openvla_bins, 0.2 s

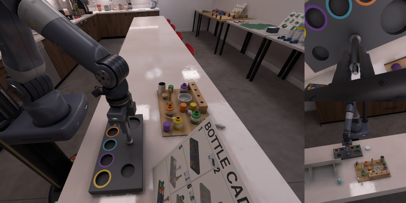R -94 95 490, 4 77 63, 10 -63 77, 15. Base. Camera 508, -4 -77 -63

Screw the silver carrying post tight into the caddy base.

128 128 128 128 127 127 61 128 128 128
